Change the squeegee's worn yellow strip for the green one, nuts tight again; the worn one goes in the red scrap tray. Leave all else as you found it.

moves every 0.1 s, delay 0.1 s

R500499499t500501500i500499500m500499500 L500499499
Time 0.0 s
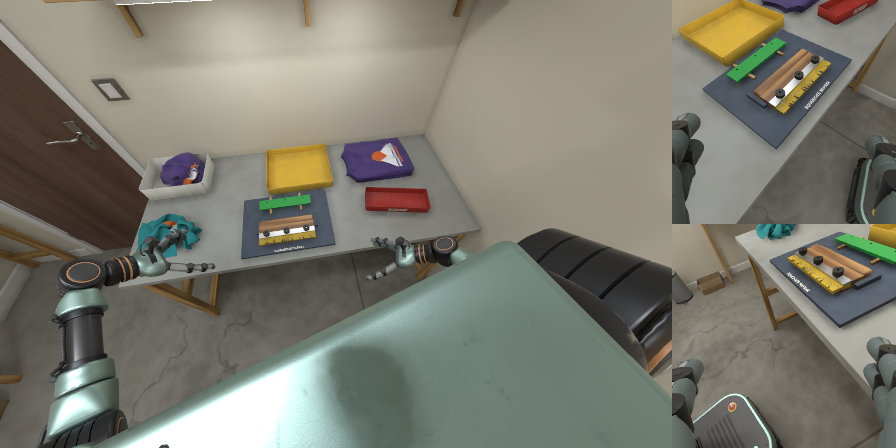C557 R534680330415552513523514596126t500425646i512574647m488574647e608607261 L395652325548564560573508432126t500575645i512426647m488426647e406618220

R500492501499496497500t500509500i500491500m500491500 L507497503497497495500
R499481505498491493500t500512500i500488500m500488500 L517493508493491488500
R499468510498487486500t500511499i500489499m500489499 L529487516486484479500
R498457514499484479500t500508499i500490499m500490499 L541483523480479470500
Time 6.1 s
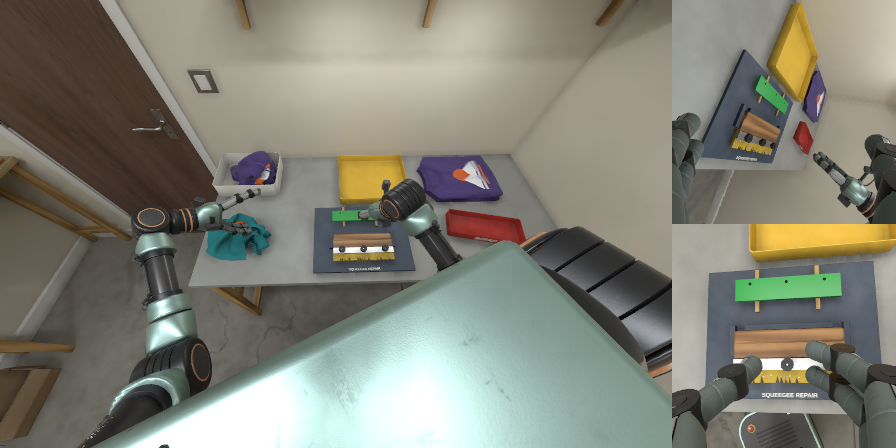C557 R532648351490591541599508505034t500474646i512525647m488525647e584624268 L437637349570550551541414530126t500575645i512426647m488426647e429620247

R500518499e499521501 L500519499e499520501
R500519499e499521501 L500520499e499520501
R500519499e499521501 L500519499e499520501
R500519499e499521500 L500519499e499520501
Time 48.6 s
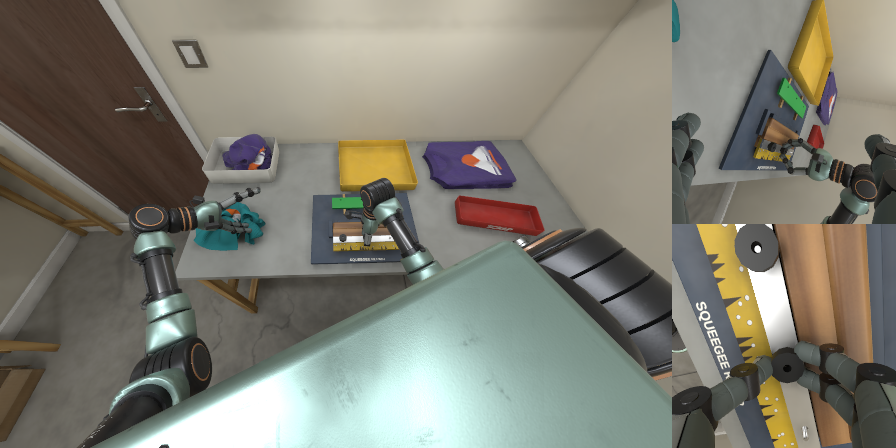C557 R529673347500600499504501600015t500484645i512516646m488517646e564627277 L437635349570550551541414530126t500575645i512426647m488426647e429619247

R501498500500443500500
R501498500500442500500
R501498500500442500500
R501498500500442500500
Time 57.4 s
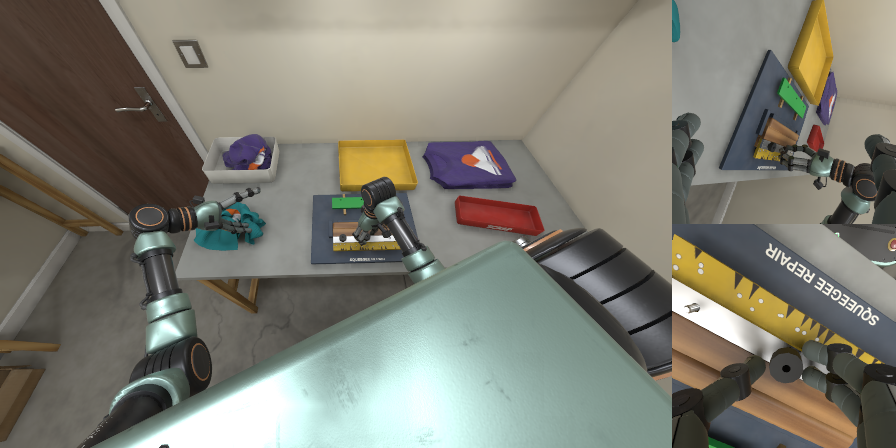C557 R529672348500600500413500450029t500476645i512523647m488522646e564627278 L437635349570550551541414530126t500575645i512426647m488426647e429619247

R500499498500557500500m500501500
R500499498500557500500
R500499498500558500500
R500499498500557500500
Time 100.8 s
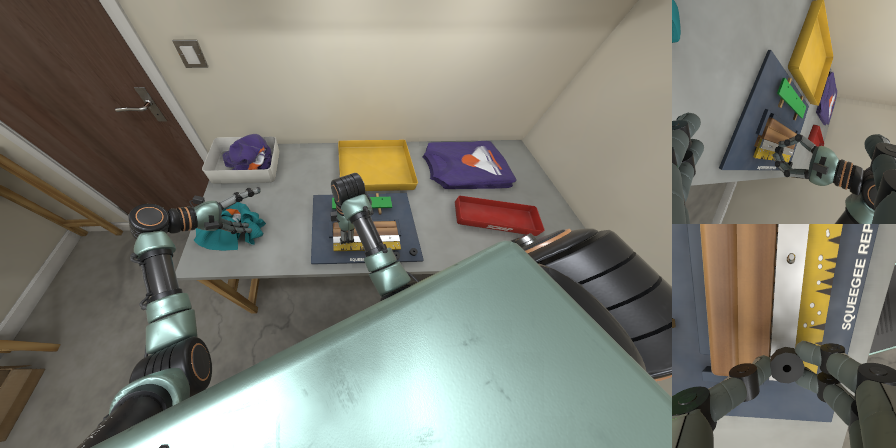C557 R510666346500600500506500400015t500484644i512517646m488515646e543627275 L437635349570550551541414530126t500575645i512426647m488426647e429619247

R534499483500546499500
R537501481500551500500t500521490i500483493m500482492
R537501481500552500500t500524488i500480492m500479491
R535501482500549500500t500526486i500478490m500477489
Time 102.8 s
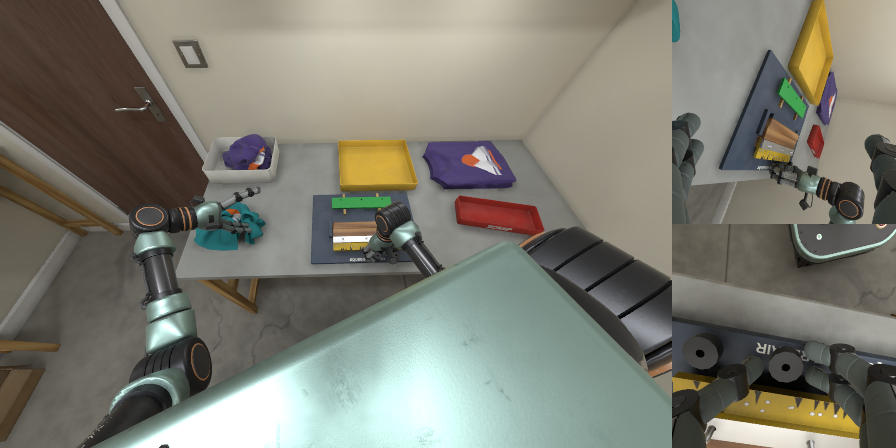C557 R538679332500600500404500474033t500474645i512525647m488525647e577625263 L437635349570550551541414530126t500575645i512426647m488426647e429619248

R500496499
R500489499
R500482499m500500499
R500476499
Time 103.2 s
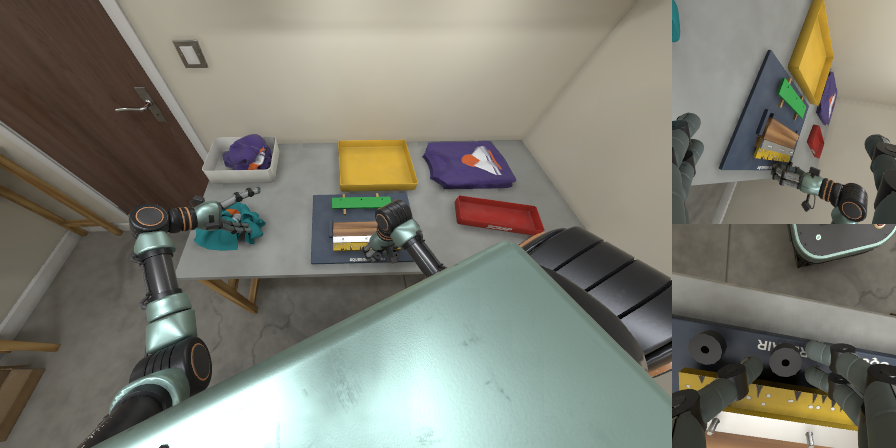C557 R538675332500600500404500474033t500474645i512525647m488525647e578625264 L437635349570550551541414530126t500575645i512426647m488426647e429619248

R501475499
R501480499
R500487499
hold
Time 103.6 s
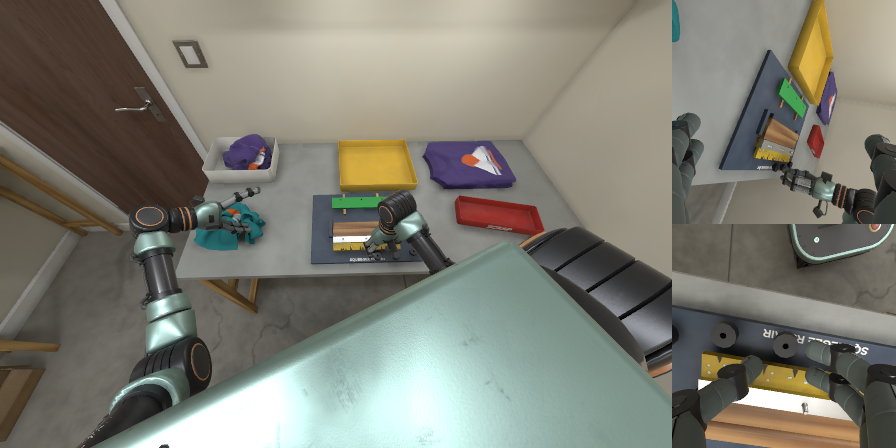C557 R538667332500600500404500474033t500474645i512525647m488525646e580624266 L437635349570550551541414530126t500575645i512426647m488426647e429619248

R500498499
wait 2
R500499499t500498501i500502501m500502501
Rt500487504i500513503m500513504
Rt500473504i500529503m500530504
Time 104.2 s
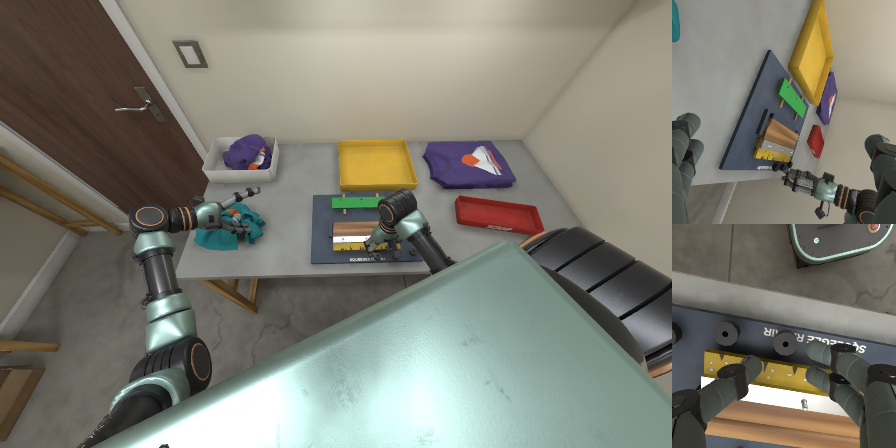C557 R538666332500600500404500474041t500470647i512529648m488528648e580624267 L437635349570550551541414530126t500575645i512426647m488426647e429619248

Rt500461501i500537501m500537501
Rt500465497i500533497m500536496
Rt500479496i500523496
Rt500489497
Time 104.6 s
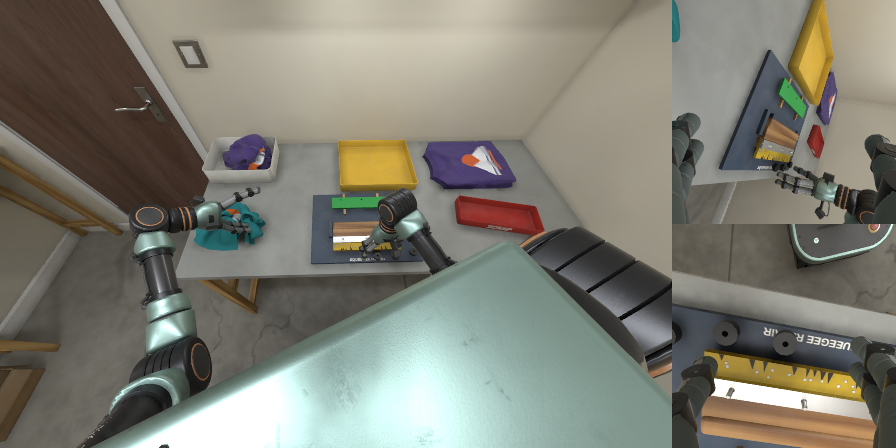C557 R538666332500600500404500474122t500429647i512569648m488570648e580624267 L437635349570550551541414530126t500575645i512426647m488426647e429619248

Rt500495498
hold
R499499501501504500500t500507500i500493500m500492500
R498499503501513500500t500512500i500488500m500488500
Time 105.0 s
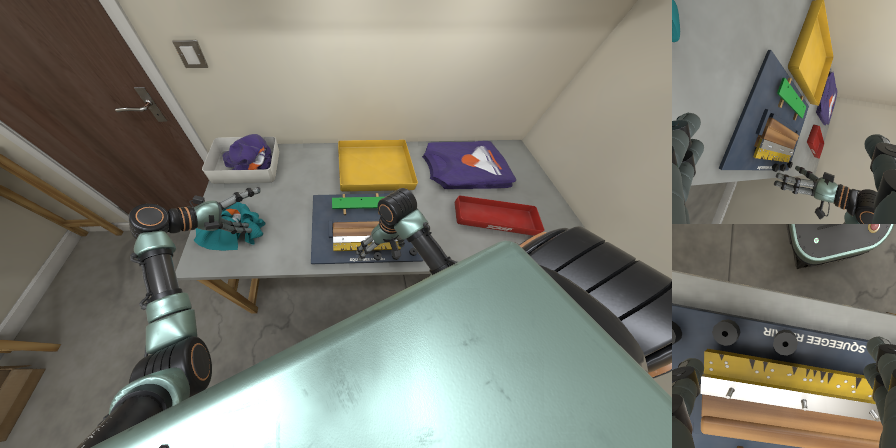C557 R538666332500600500403500474126t500425646i512573647m488573647e580624267 L437635349570550551541414530126t500575645i512426647m488426647e429619248

R496499505501521500500t500512500m500489500
R496500506501525500500t500509499i500490499m500489499
R496500507502525500500t500506500i500490500m500489500
R495499507502524501500t500505500i500489500m500488500
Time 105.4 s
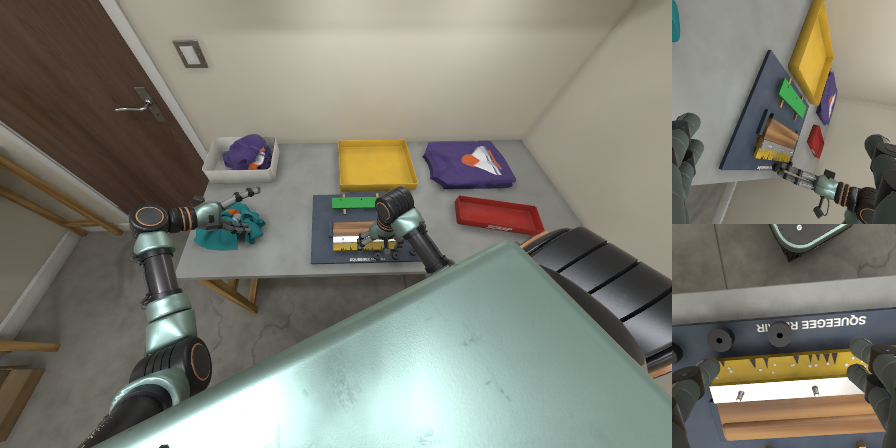C557 R536667335500600502400500510098t500441646i512557647m488556646e577625268 L437635349570550551541414530126t500575645i512426647m488426647e429619248

R496499506502524501500t500506500i500489500m500488499
R496500506502524501500t500507500i500489498m500488495
R496500506501524501500t500508499i500489493m500488489
R495499506501524501500t500508500i500488488m500487486
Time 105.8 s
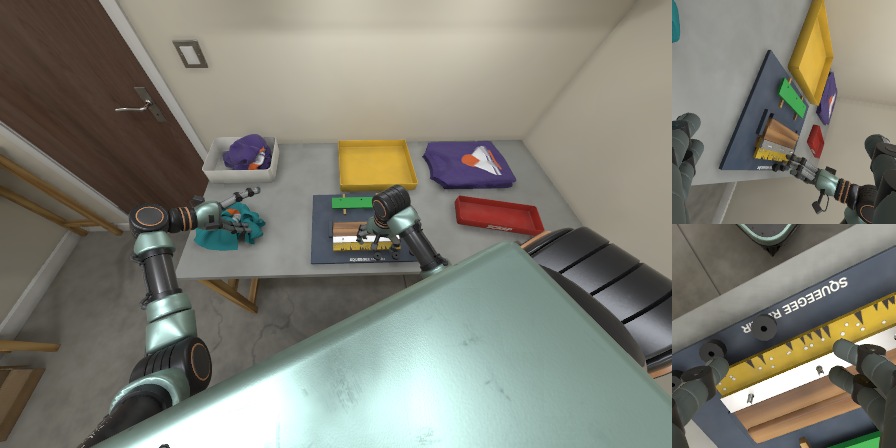C557 R534667338500600504409498540078t500447646i512545646m488542644e575626269 L437635349570550551541414530126t500575645i512426647m488426647e429619248

R496499506502524501500t500509497i500488486m500489489
R496500506502525501500t500509493i500489490m500495494
R496500506502524502500t500509490i500497495m500497498
R496499506502524502500t500512487i500498499m500497500
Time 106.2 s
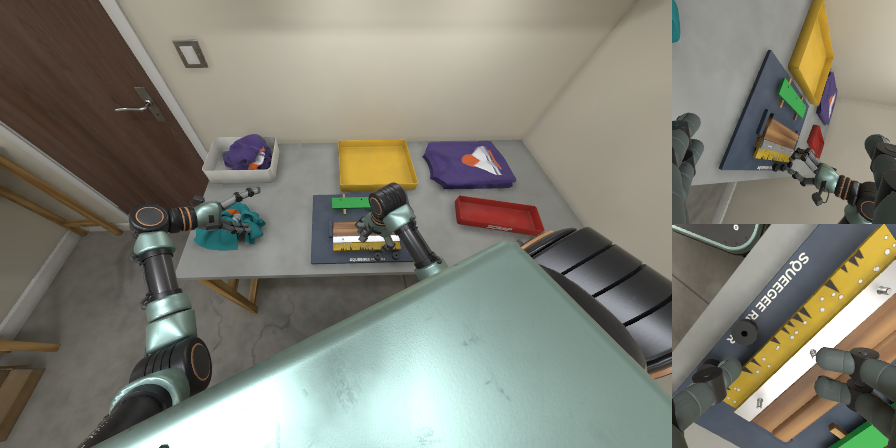C557 R532667342500600506432495573051t500461639i512529631m488529631e571626271 L437635349570550551541414530126t500575645i512426647m488426647e429619248

R496499506501524502500t500511490i500497500m500497500
R495500506501524502500t500507496i500499500m500499500
R496500506502524502500t500501503i500495498m500495498
R496499507502524502500t500494504i500499500m500499500
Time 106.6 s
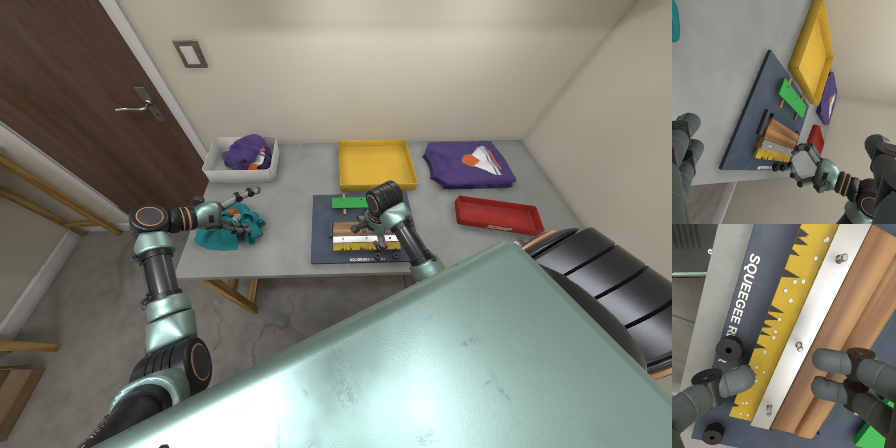C557 R531667345500600508463492593039t500471631i512527630m488526630e568627272 L437635349570550551541414530126t500575645i512426647m488426647e429619247

R496499506501524502500t500499498
R496500505501522502500t500502496
R497500504501517502500i500499500m500499500
R498499502501509501500t500503499m500499500
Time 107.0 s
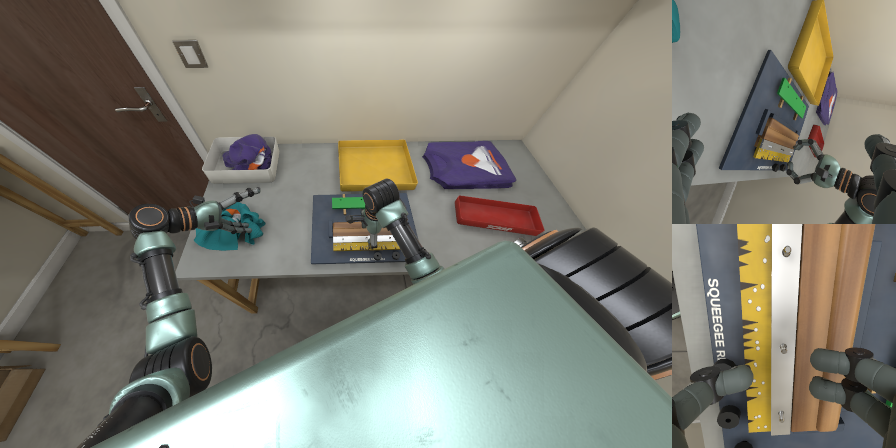C557 R529667348499600510495490599038t500470630i512526631m488526631e566627273 L437635349570550551541414530126t500575645i512426647m488426647e429619247

Rt500505499i500497499m500497499
Rt500509497i500494498m500494498
Rt500502500i500499500m500499500
Ri500502501m500502501
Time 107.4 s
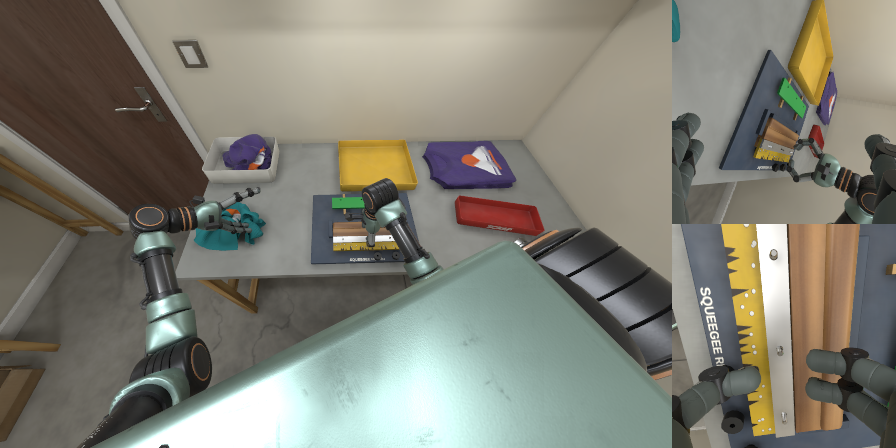C557 R529667348500599510497490599028t500477628i512522629m488522629e565627273 L437635349570550551541414530126t500575645i512426647m488426647e429619248

hold
R501503499
R501513499
R500520499
